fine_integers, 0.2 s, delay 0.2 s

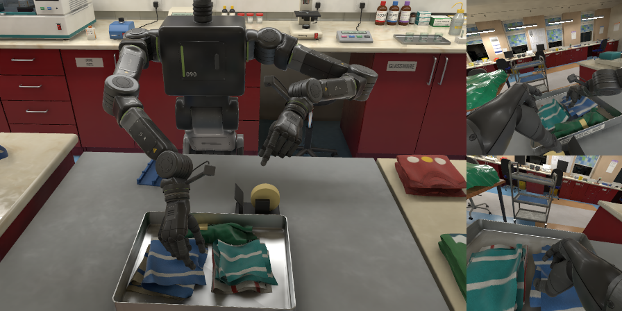R 714 29 843, 17 41 -90, 95 -32 3, 26, tips 15 19 124, 15 75 126, 6 43 74, -10 40 66, -21 39 59. L 536 189 1011, 29 -53 -80, -94 0 -34, 72, tips 15 12 123, 15 -105 124, 6 -44 74, -10 -40 66, -21 -39 60. Base. Camera 1395 132 1520, -86 -2 -51, -2 100 0
71398,2949,84344,-23046,-16729,-5623,2557,1510,1863,12447,1542,7499,12572,626,4342,7402,-1012,4020,6601,-2111,3935,5936,53599,18878,101117,19071,-21076,9262,7162,1488,1222,12299,1492,-10529,12359,577,-4351,7424,-982,-4027,6627,-2095,-3870,5996,0,0,0

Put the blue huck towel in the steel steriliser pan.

71438,2873,83934,-23064,-16725,-5596,3213,1510,1488,12445,1539,7847,12565,621,4355,7345,-1019,4018,6585,-2150,3947,5856,53600,18859,101114,19071,-21077,9259,7160,1496,1184,12334,1498,-10550,12353,575,-4343,7425,-986,-4033,6623,-2067,-3862,6002,-6,22,1
